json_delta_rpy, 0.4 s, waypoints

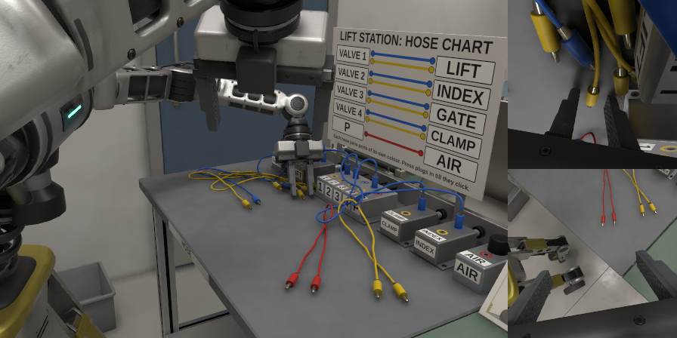R 358 -206 318, 10 51 -85, 96 -28 -5, 100. L 529 323 17, 0 -48 -88, 100 1 0, 30. Base. Camera 287 -673 431, 12 94 -33, 99 -12 0

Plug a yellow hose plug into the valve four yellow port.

{"right": {"position": {"x": 0.1, "y": -0.1, "z": -0.1}}, "left": {"position": {"x": 0.7, "y": 6.0, "z": -2.0}, "rotation": {"roll": 0.0, "pitch": -0.2, "yaw": 0.2}}}
